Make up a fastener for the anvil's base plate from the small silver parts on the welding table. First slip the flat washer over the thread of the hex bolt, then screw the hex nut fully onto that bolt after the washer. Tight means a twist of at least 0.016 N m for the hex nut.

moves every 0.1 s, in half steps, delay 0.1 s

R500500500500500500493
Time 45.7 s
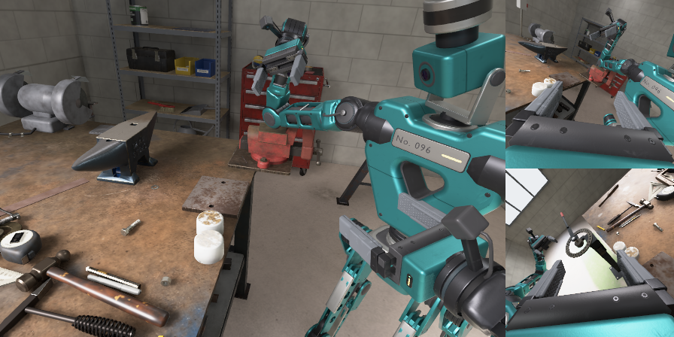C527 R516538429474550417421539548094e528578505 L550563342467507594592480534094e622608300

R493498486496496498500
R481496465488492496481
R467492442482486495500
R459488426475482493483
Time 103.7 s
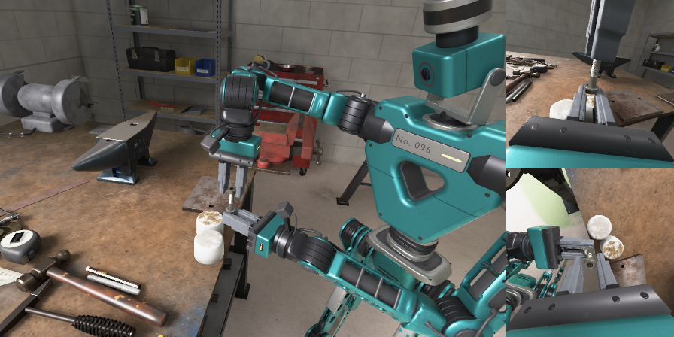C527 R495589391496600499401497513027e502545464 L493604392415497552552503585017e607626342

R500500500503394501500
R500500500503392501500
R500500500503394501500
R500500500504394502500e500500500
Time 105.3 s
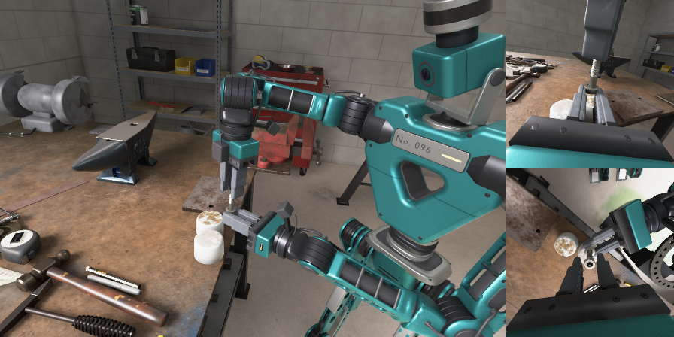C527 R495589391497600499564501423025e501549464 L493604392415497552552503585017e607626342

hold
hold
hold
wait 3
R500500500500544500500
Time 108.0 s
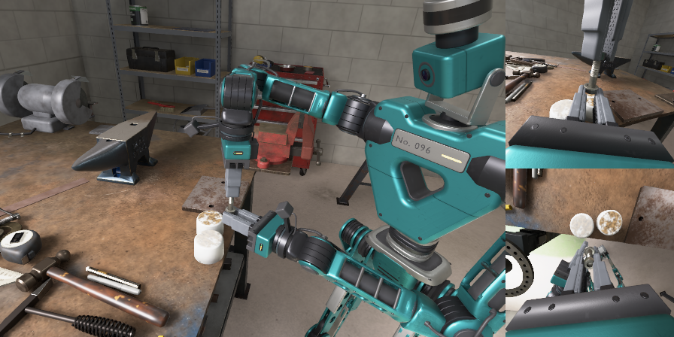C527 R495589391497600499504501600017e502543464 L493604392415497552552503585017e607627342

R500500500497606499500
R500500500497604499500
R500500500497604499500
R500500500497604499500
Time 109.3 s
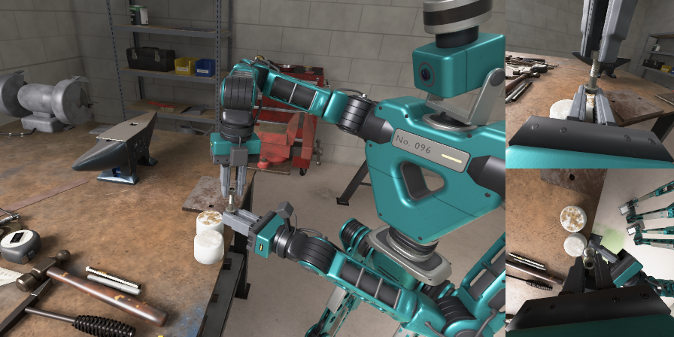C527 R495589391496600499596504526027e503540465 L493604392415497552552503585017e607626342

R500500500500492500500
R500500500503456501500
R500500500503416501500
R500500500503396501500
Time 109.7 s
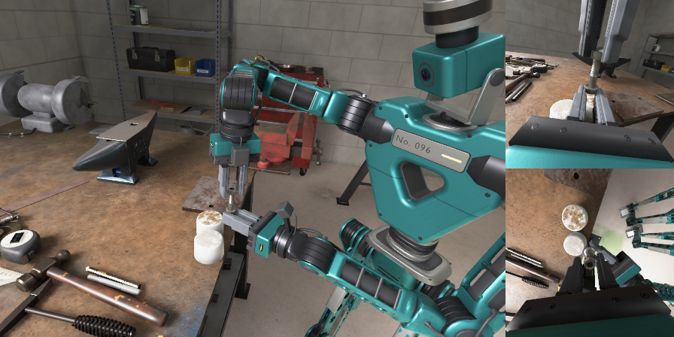C527 R495589391496600500588503548027e503541465 L493604392415497552552503585017e607626342

R501500502503394501500
R500500500503394501500
R500500500504394502500e499504498
R500500500504394502500
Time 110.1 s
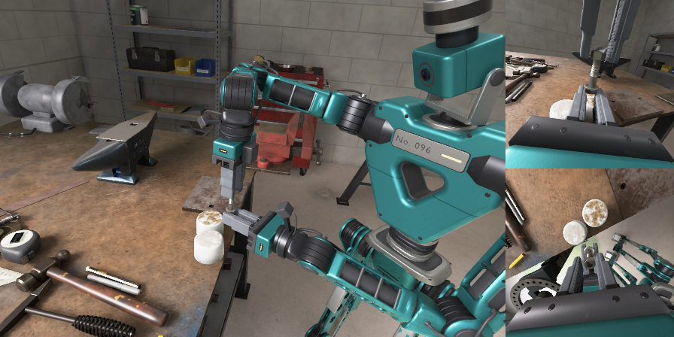C527 R495589391497600499527502596027e503543465 L493604392415497552552503585017e607626342

R500500500504392499500
R500500500504392499500e499504498
R500500500503394501500
R500500500503394501500
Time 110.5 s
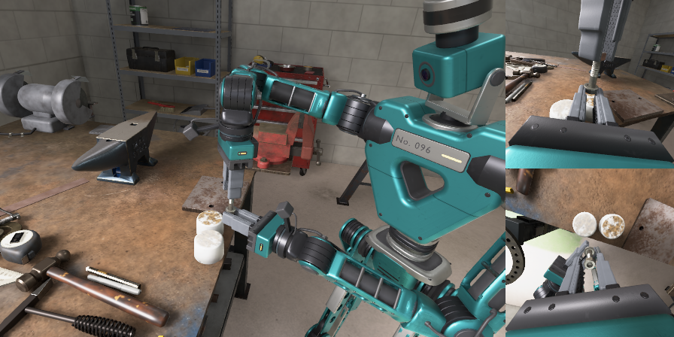C527 R495589391497600499449499586027e502544464 L493604392415497552552503585017e607626342

R500500500503394501500
R500500500503394501500e500502500
R500500500504392502500
R500500500504394502500
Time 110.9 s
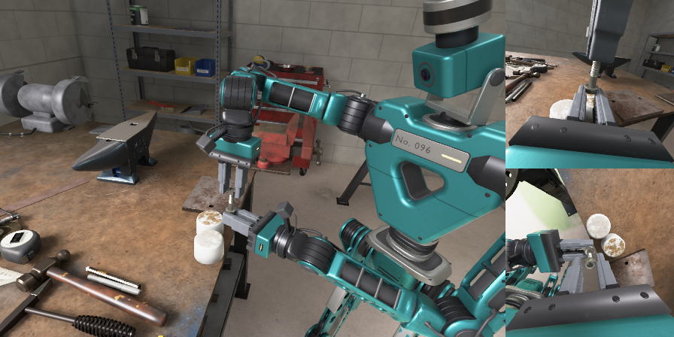C527 R495589391497600499403497523027e502545464 L493604392415497552552503585017e607627342

R500500500503394501500
R500500500503392501500
R500500500504392499500e500498500
R500500500504394499500
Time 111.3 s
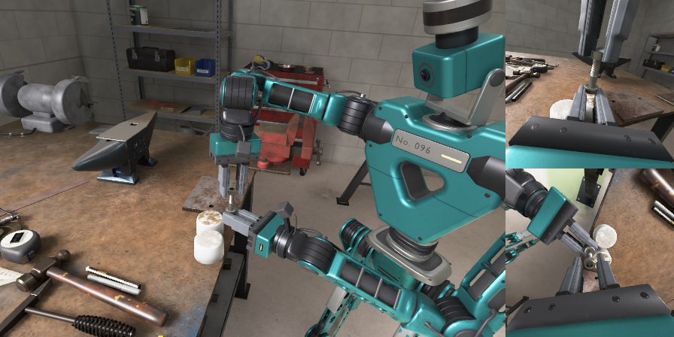C527 R495589391496600499416496445027e502546464 L493604392415497552552503585017e607627342

R500498500503394501500
R500500500503394501500
R500500500504394502500
R500500500504392502500
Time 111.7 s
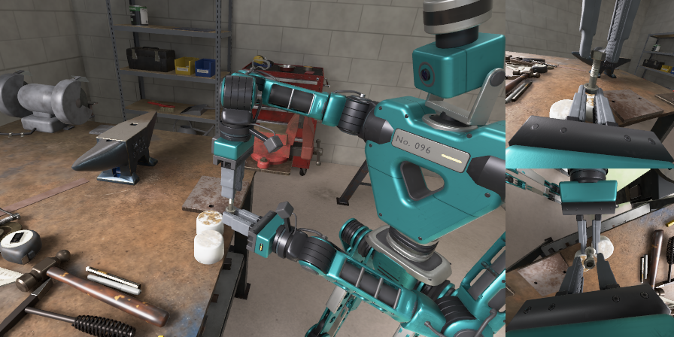C527 R495589391497600499481498402027e501548464 L493604392415497552552503585017e607626342

R500500500503392501500
R500500500504394499500e500500500
R500500500506402501500
R502500499503438501500
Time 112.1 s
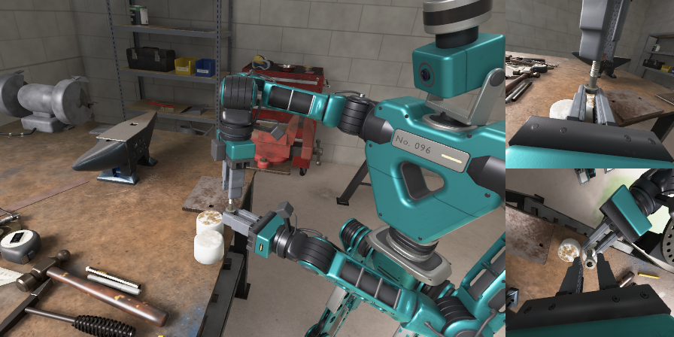C527 R495589391497600499557501418027e501548464 L493604392415497552552503585017e607627342

R500500500500476500500
hold
R500500500500502500473
R500500500500502500500
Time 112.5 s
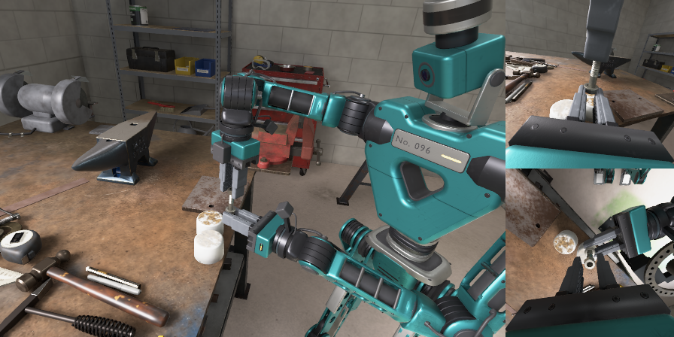C527 R495589391497600499572502430027e501549464 L493604392415497552552503585017e607627342

hold
hold
hold
hold
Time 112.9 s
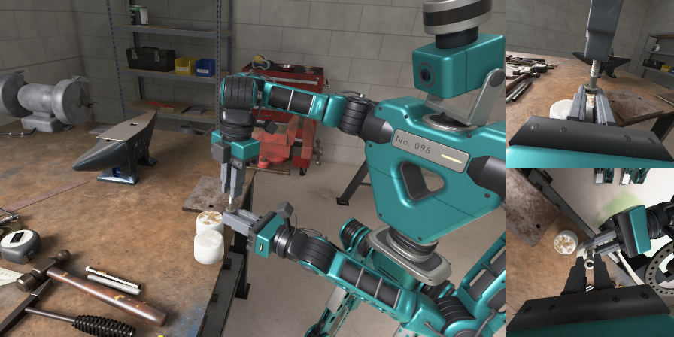C527 R495589391497600499571502430017e501549464 L493604392415497552552503585017e607627342

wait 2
R500500500498546501500
R500500500497590499500
R500500500497606499500
R500500500497608499500e501490502
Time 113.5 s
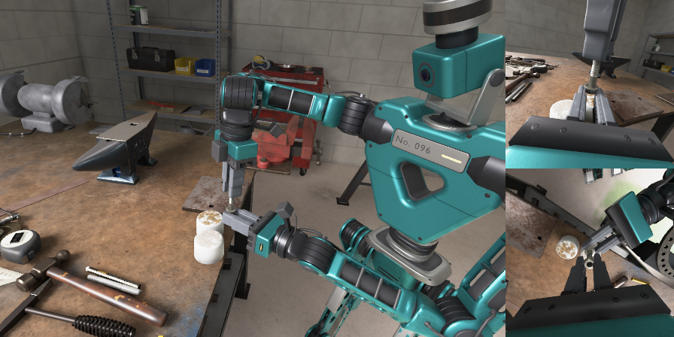C527 R495589391497600499535501406017e501548464 L493604392415497552552503585017e607627342

R500500500496608501500
R500500500496608501500
R500502500497608499500
R500502500497608499500
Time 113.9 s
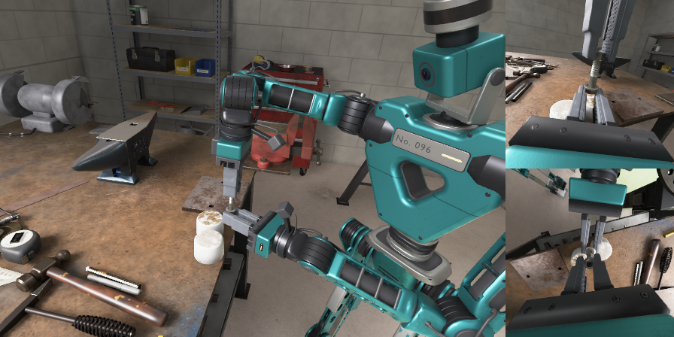C527 R495589391496600499456498410017e501547464 L493604392415497552552503585017e607626342

R500500500496608501500e502490503
R500500500496608501500
R500500500497608499500
R500500500497610499500
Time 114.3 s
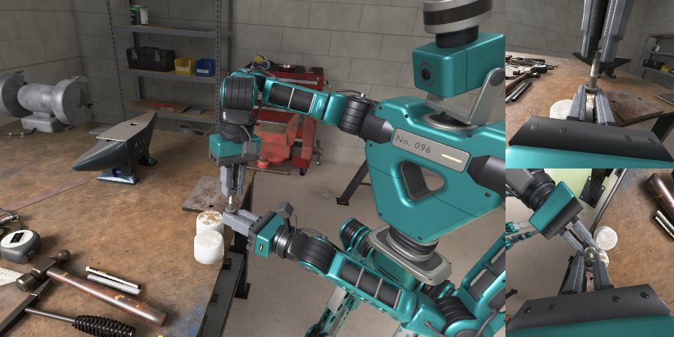C527 R495589391496600499404496471017e502546464 L493604392415497552552503585017e607626342

R500500500497608499500
R500500500496608501500e502492503
R500500500496608501500
R500500500497608499500
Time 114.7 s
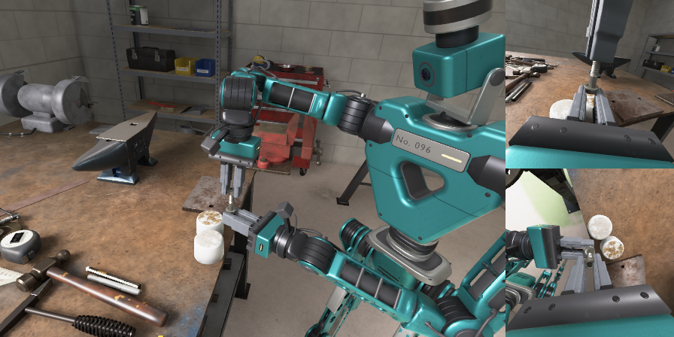C527 R495589391496600499413497550017e502545465 L493604392415497552552503585017e607627342

R500500500497608499500e502490499
R500500500497608499500
R500500500497608499500
R500502500497608499500
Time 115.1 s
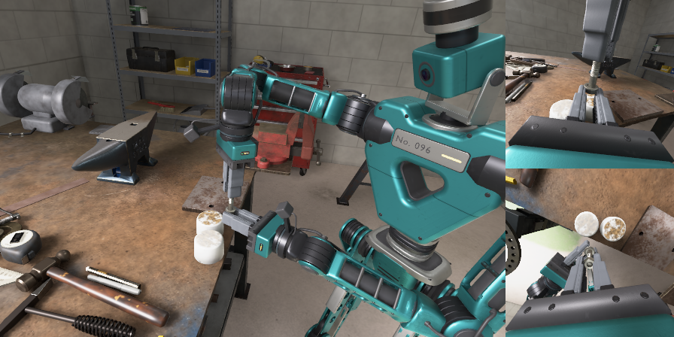C527 R495589391496600499477500597017e502543465 L493604392415497552552503585017e607626342

R500500500497608499500
R500500500497608499500e503488501
R500500500497608499500
R500500500497608499500
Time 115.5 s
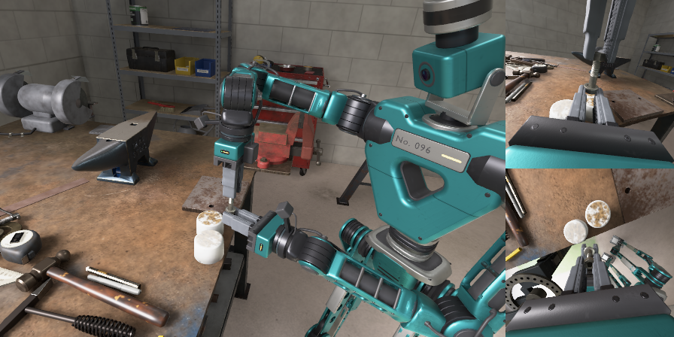C527 R495589391496600499555503583017e503541465 L493604392415497552552503585017e607627342

R500500500497608499500
R500500500497602499500
R500500500497564499500
hold
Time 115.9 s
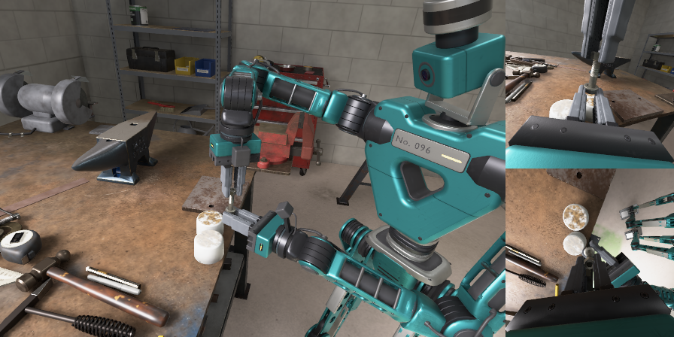C527 R495589391496600499597504523017e503541465 L493604392415497552552503585017e607627342

R500500500500504500500
hold
hold
R500500500500498500510
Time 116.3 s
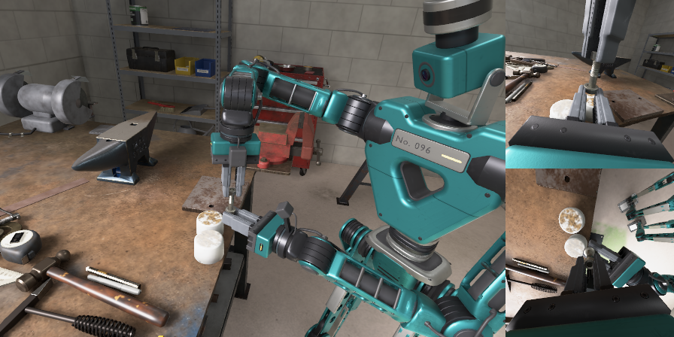C527 R495589391496600499598504519017e503541465 L493604392415497552552503585017e607627342

hold
hold
hold
R500500500500494500500
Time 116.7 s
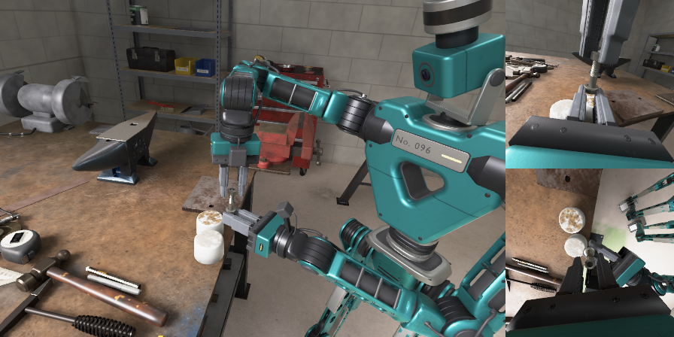C527 R495589391496600499598504519027e503541465 L493604392415497552552503585017e607627342

R500500500503456501500e500498500
R500500500503416501500
R500500500503398501500
R500500500503394501500
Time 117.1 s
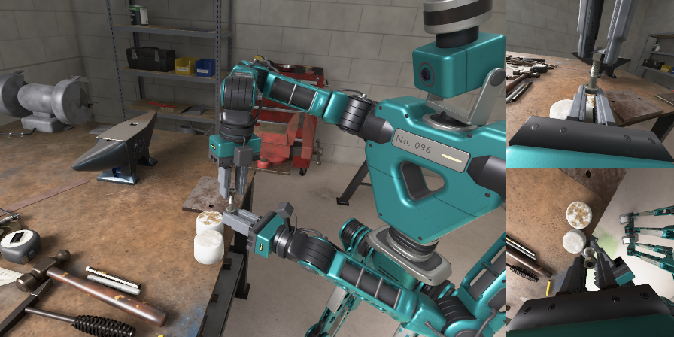C527 R495589391496600499575503566027e503542465 L493604392415497552552503585017e607626342

R500500500503392501500e500502500
R500500500504392502500
R500500500504394502500
R500502500504394499500
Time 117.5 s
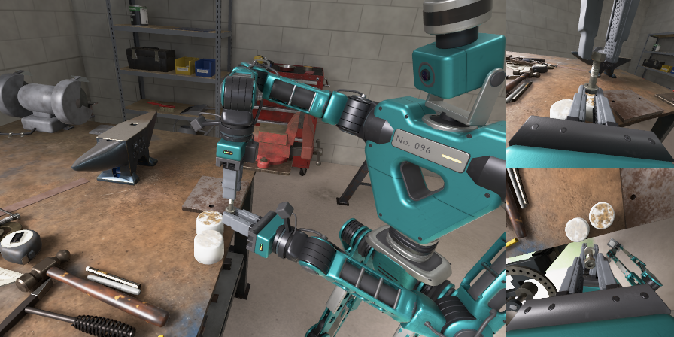C527 R495589391496600499504501600027e502543465 L493604392415497552552503585017e607627342

R500500500504394499500
R500500500503394501500
R500500500503394501500e501498504
R500500500503392501500
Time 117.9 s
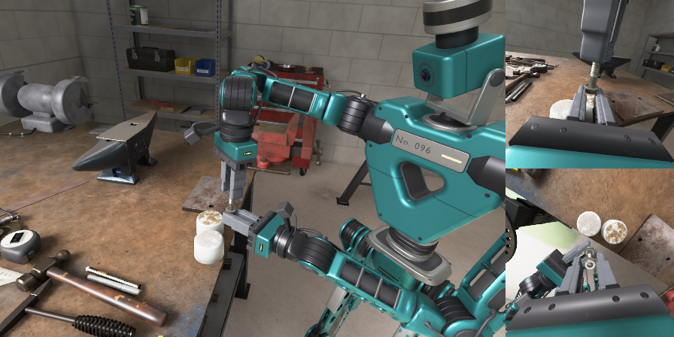C527 R495590391497600499431498573027e502544464 L493604392415497552552503585017e607626342

R500498500503392501500
R500500500504394502500
R500500500504394502500
R500500500503394501500
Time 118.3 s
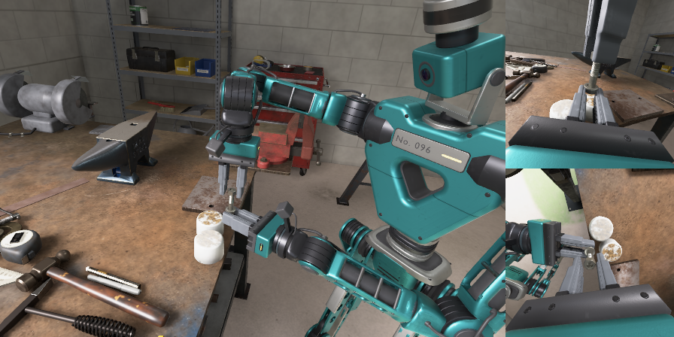C527 R495589391496600499400496501027e502546464 L493604392415497552552503585017e607626342

R500500500503392501500
R501500502504394499500e500500500
R500500500504394499500
R500500500503394501500
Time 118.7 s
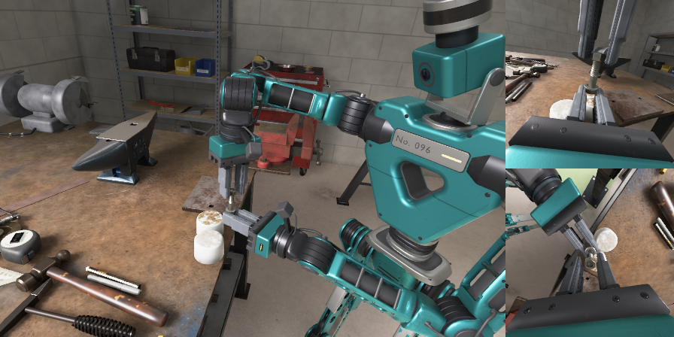C527 R495589391497600499430497428027e502546464 L493604392415497552552503585017e607626342

R500502500503392501500
R500500500504392502500
R500500500504394502500e500500500
R500500500503394501500
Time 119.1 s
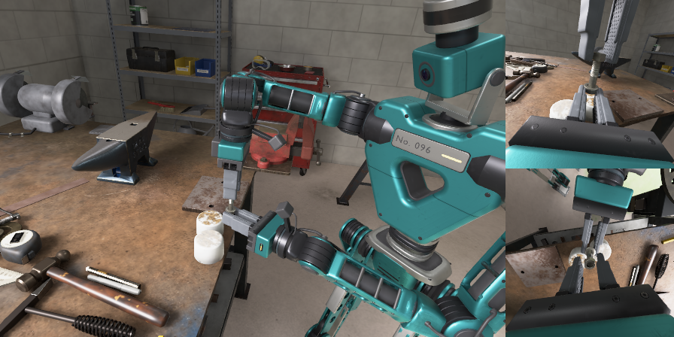C527 R495590391496600499504499400027e501548464 L493604392415497552552503585017e607626342

R500498500504394499500
R500500500504400499500
R500500500503438501500
R500500500501478502500
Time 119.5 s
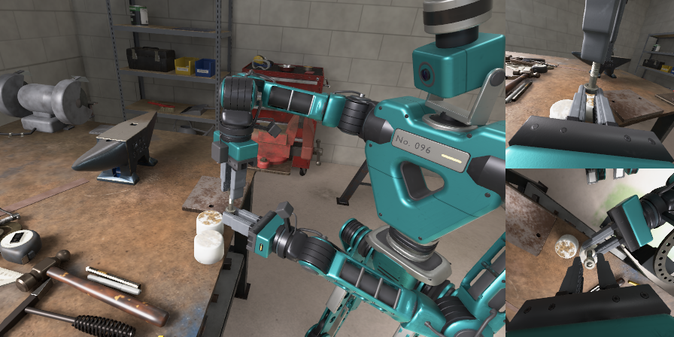C527 R495589391497600499564502424027e501549464 L493604392415497552552503585017e607626342

hold
R502500499500500500473
hold
hold
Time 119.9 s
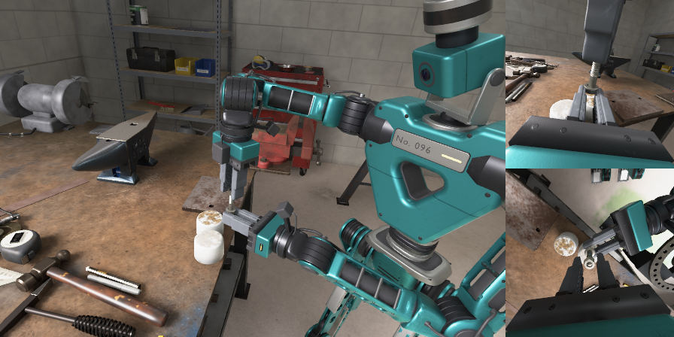C527 R495589391496600499566502425022e501549464 L493604392415497552552503585017e607626342

hold
hold
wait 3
R500500500497544499500
R500500500497588499500e501492502
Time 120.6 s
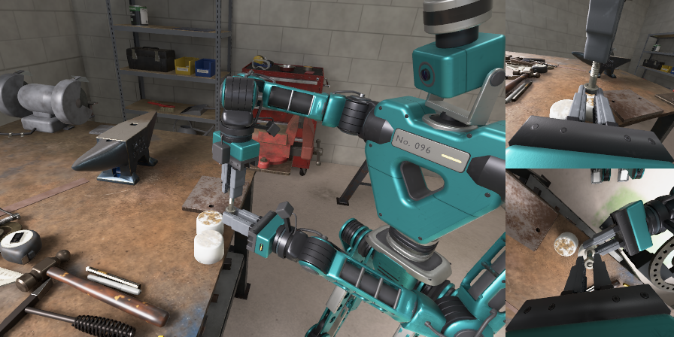C527 R495589391496600499563502422017e501549464 L493604392415497552552503585017e607626342

R500500500497604499500
R500500500497604499500
R500502500494604499500
R500500500494604499500e502492503
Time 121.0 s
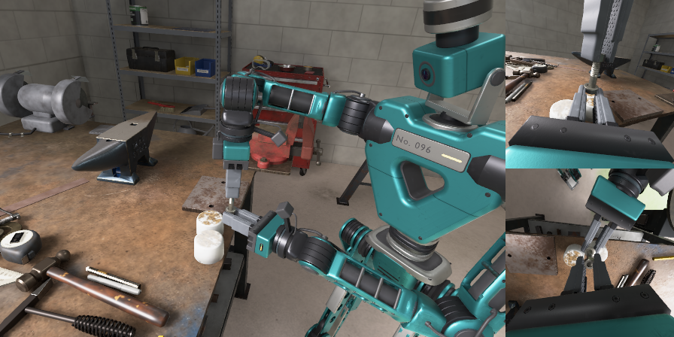C527 R495589391496600500490499400017e501548464 L493604392415497552552503585017e607626342

R500500500497604499500
R500500500497604499500
R500500500497606499500
R500500500497606499500
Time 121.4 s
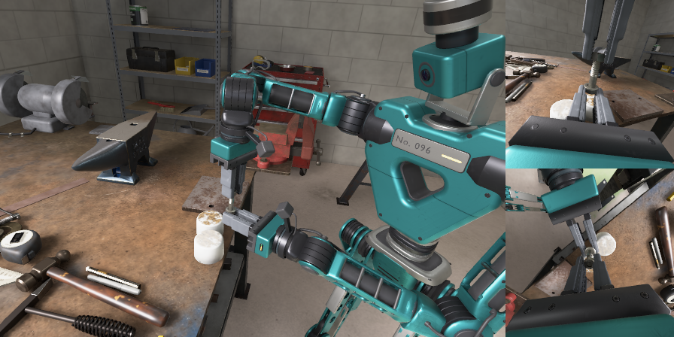C527 R495590391496600499423497437017e502547464 L493604392415497552552503585017e607627342

R500500500496604498500e501494502
R500500500496604498500
R500500500497604499500
R500500500497606499500
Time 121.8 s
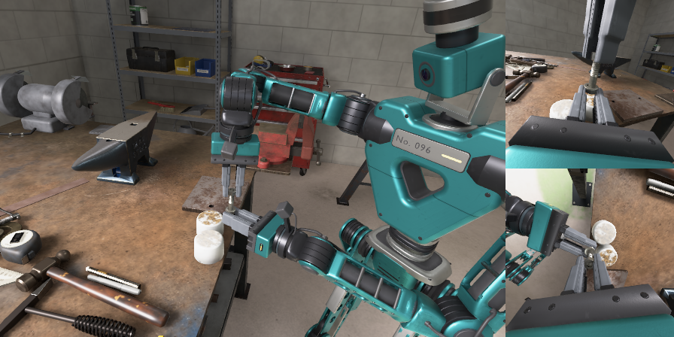C527 R495590391497600499401497510017e502546464 L493604392415497552552503585017e607626342

R500500500497606499500e502490503
R500500500496604501500
R500500500497604499500
R500500500496604498500
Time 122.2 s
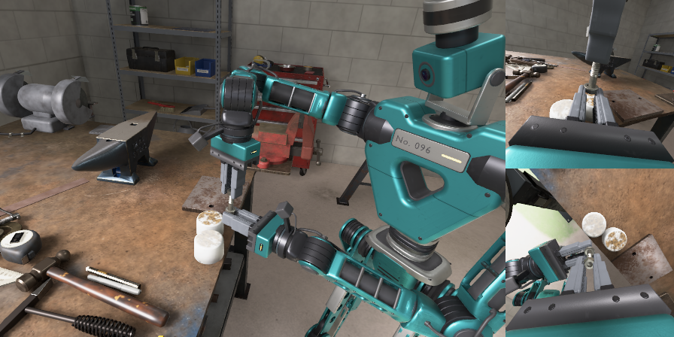C527 R495590391496600499438498578017e502544464 L493604392415497552552503585017e607626342

R500500500497604499500
R500500500497604499500e503488501
R500500500497604499500
R500500500496606501500
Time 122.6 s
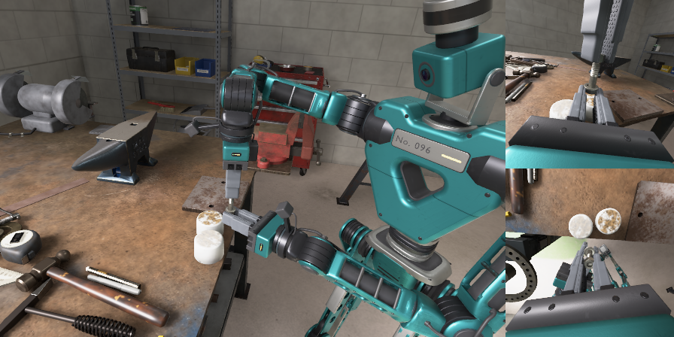C527 R495590391496600499511501599017e503542464 L493604392415497552552503585017e607627342

R500500500496606501500
R500500500496604498500
R500500500496604498500
R500500500497598499500e503488501
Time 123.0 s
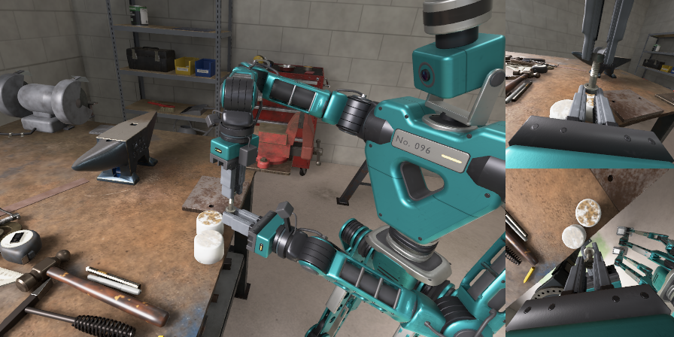C527 R495590391497600499579503562017e503542465 L493604392415497552552503585017e607627342

R500500500497560499500
R500500500500522500500
R500500500500504500500
hold
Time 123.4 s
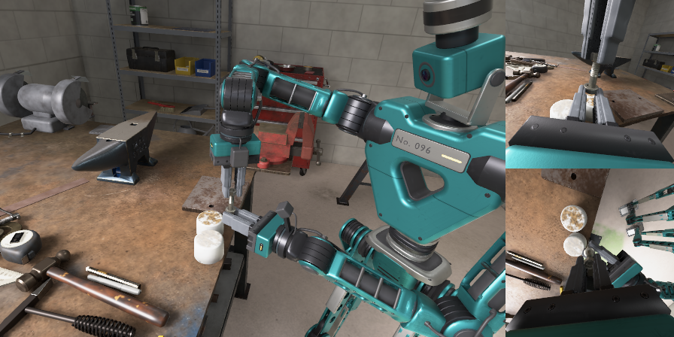C527 R495590391497600500596503528017e503540465 L493604392415497552552503585017e607627342

R500500500500498500510
hold
hold
hold
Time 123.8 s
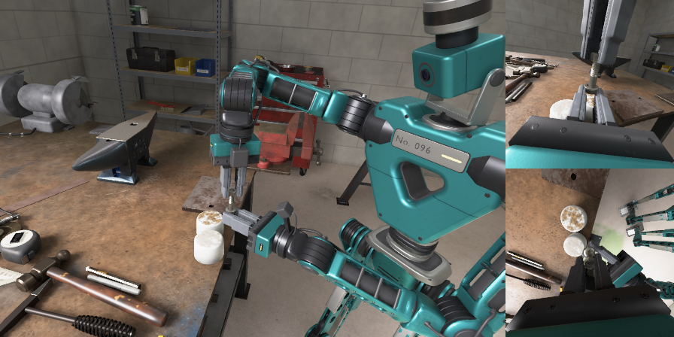C527 R495590391497600499596503529027e503540465 L493604392415497552552503585017e607627342

R500500500500494500500
R500500500501456502500
R500500500503416501500
R501500502503398501500
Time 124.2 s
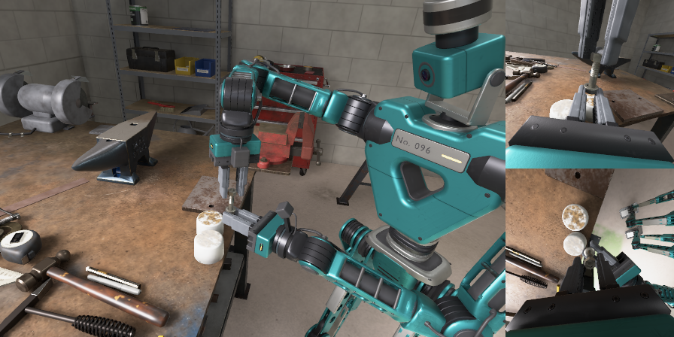C527 R495590391496600499587504550027e503541465 L493604392415497552552503585017e607627342

R500500500503394501500
R500500500503392501500e499502498
R500500500504392502500
R500500500504394502500
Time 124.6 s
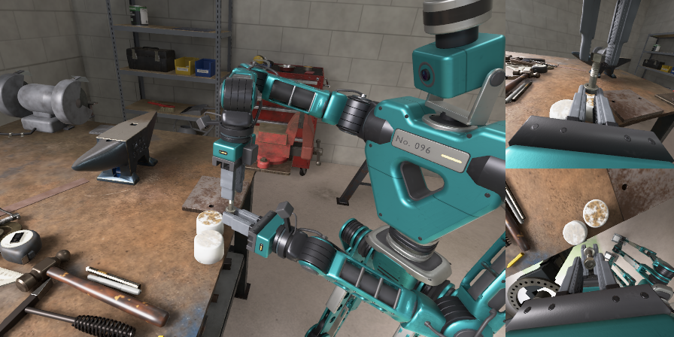C527 R495590391497600499524502597027e503543465 L493604392415497552552503585017e607626342

R500500500504394499500
R500500500504392499500
R500500500503392501500
R500500500503394501500e500500500
